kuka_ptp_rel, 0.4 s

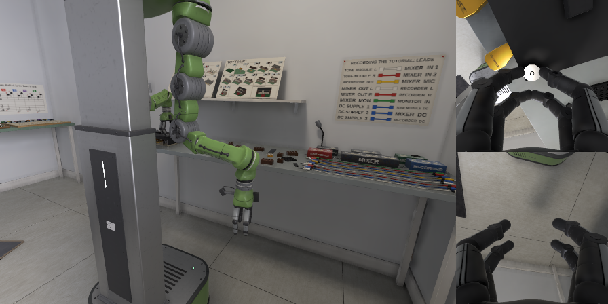R joints 101 -10 -11 106 149 102 35, 36 -435 660, 0 0 -100, 98 22 0, 60, tips 18 -38 147, 18 38 147, -18 38 147, -18 -38 147. L joints 16 -9 65 47 134 133 -86, 498 306 865, -2 -6 -100, 93 -37 1, 18, tips 20 17 145, 18 -18 146, -18 -5 141, -18 5 141. Torso joints 727. Base. Camera -608 -677 1107, 87 42 -24, 44 -90 2

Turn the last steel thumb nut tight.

L: PTP_REL {A1 0.05, A2 0.06, A3 0.15, A4 -0.36, A5 -0.02, A6 0.01, A7 -1.71}
L: GRIP(7.2)
L: SET_thumb({thumb_x 2.0, thumb_y 26.5, thumb_z 13.1})
L: SET_index({index_x 0.0, index_y -38.4, index_z 23.8})
L: SET_middle({middle_x 0.0, middle_y -24.0, middle_z 16.0})
L: SET_ring({ring_x 0.0, ring_y 23.9, ring_z 16.0})
